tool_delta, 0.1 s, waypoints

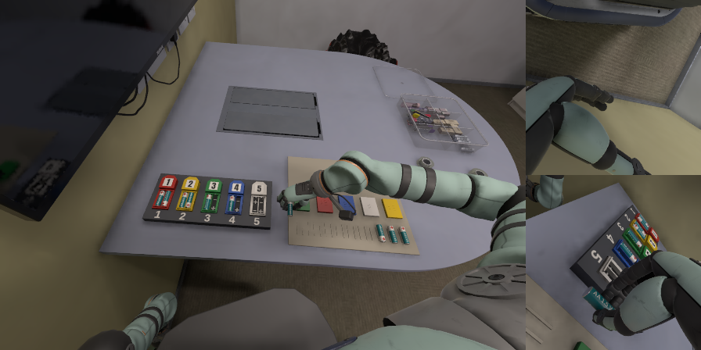R 99 515 260, -4 100 6, -100 -4 6, 9, tips 13 27 105, 17 49 105, 4 49 105. L -303 858 -136, -35 5 -94, -20 -98 2, 81, tips 13 10 103, 18 -89 104, 3 -90 105. Base. Head -17 46. Camera 1326, 4 81 58, 100 -5 0

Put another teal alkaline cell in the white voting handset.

R489578508499497500491t502514495i499492498m500494498 L500500500500500501500 B500500500 E501500
